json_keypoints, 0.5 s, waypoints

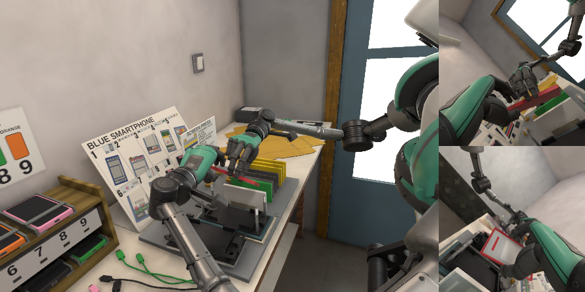R 479 7 150, 16 63 -76, -13 78 62, 59, tips 15 9 125, 24 83 125, 7 84 125, -10 43 56, -22 42 51. L 518 48 180, 15 -75 -65, 2 66 -75, 19, tips 15 -29 125, 24 -64 126, 7 -64 125, -10 -41 65, -22 -40 58. Base. Camera 198 558 494, 47 -79 -38, -87 -48 -9
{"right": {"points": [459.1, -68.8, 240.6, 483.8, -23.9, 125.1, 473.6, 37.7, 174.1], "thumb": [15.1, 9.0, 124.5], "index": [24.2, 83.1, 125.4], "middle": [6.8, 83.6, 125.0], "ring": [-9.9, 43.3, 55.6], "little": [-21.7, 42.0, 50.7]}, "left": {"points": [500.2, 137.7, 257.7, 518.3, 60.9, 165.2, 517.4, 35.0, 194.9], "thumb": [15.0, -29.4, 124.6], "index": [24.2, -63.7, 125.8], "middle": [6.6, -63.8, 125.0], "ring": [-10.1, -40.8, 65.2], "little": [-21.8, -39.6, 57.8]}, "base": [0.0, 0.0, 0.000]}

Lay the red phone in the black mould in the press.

{"right": {"points": [471.5, 21.7, 241.1, 475.2, 3.6, 118.2, 474.7, 67.8, 125.8], "thumb": [18.2, 54.4, 111.6], "index": [22.0, 58.4, 121.3], "middle": [6.0, 59.9, 119.1], "ring": [-10.1, 43.6, 55.4], "little": [-21.3, 42.0, 50.7]}, "left": {"points": [504.5, 240.9, 278.2, 506.4, 217.5, 158.9, 505.8, 180.1, 172.9], "thumb": [15.1, -29.0, 124.6], "index": [24.2, -63.8, 125.8], "middle": [6.7, -64.0, 125.0], "ring": [-10.1, -39.9, 65.4], "little": [-21.3, -38.6, 59.3]}, "base": [0.2, 0.1, 0.000]}
